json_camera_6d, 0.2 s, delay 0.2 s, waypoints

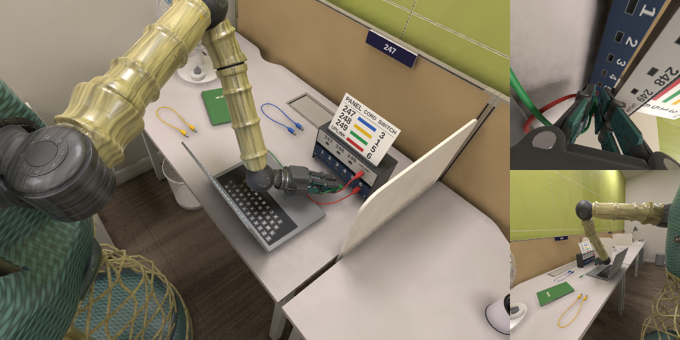R 237 44 1043, 96 9 27, 25 -73 -64, 11. Base. Camera 895, 1 -63 -78
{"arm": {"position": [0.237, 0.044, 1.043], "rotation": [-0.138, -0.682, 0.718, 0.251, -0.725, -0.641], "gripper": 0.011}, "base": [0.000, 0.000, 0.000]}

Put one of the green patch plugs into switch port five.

{"arm": {"position": [0.262, 0.038, 1.058], "rotation": [-0.200, -0.701, 0.685, 0.185, -0.713, -0.676], "gripper": 0.000}, "base": [0.000, 0.000, 0.000]}
